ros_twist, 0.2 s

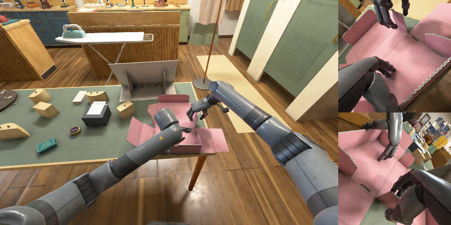R 648 -129 56, 10 -1 -100, -5 100 -1, 39, tips 16 19 123, 26 74 125, 6 74 124, -13 40 66. L 492 12 34, -32 2 -95, -95 8 32, 96, tips 16 23 118, 29 -103 124, 6 -99 124, -17 -98 121. Base. Head 3 46. Camera 124 4 627, 70 3 -71, 5 -100 0

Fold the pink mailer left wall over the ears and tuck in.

right_twist: {linear: {x: -0.017, y: 0.001, z: 0.004}, angular: {x: 0.00, y: -0.03, z: 0.00}}
right_gripper: {position: 0.028}
right_thumb: {thumb_x: 0.000, thumb_y: 0.013, thumb_z: 0.000}
right_index: {index_x: 0.001, index_y: -0.013, index_z: 0.000}
right_middle: {middle_x: 0.000, middle_y: -0.013, middle_z: 0.000}
right_ring: {ring_x: 0.000, ring_y: 0.000, ring_z: 0.000}
left_twist: {linear: {x: 0.000, y: 0.000, z: 0.000}, angular: {x: 0.00, y: 0.00, z: 0.00}}
left_gripper: {position: 0.093}
left_thumb: {thumb_x: 0.000, thumb_y: 0.000, thumb_z: 0.000}
left_index: {index_x: 0.000, index_y: 0.000, index_z: 0.000}
left_middle: {middle_x: 0.000, middle_y: 0.000, middle_z: 0.000}
left_ring: {ring_x: 0.000, ring_y: 0.000, ring_z: 0.000}
cmd_vel: {linear: {x: 0.000, y: 0.000}, angular: {z: 0.00}}
head: {pan: 0.00, tilt: 0.00}
